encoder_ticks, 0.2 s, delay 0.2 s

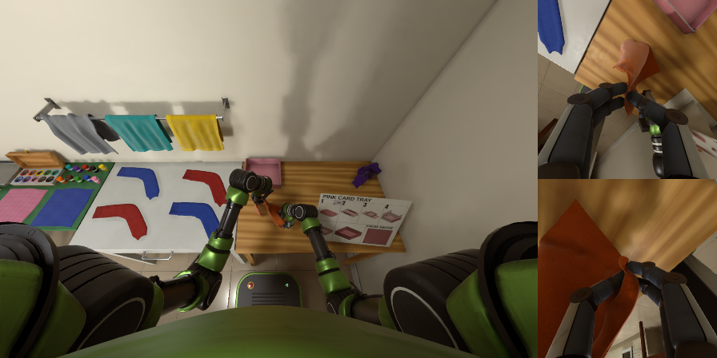R joints -12 -10 93 30 -52 147, 419 -78 97, -10 15 -98, -80 -60 -1, 0, tips 0 -4 141, 12 8 145, -12 7 144. L joints -21 1 113 23 -80 144, 472 28 275, 3 1 -100, 51 -86 0, 0, tips 0 8 142, 12 -8 144, -12 -9 145. Torso joints 807. Base. Head 0 57. Camera 103 0 1019, 54 0 -84, 0 -100 0
1907,1938,3106,2392,1462,3724,0,0,-4,141,12,8,145,-12,7,144,1807,2058,3333,2304,1138,3689,0,0,8,142,12,-8,144,-12,-9,145,807,0,0,2048,2047,2701

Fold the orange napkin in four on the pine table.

1911,1889,3235,2348,1393,3714,0,0,8,135,12,-4,139,-12,-3,140,1820,2003,3403,2290,1132,3687,0,0,-6,135,12,2,139,-12,3,139,807,0,0,2048,2048,2701
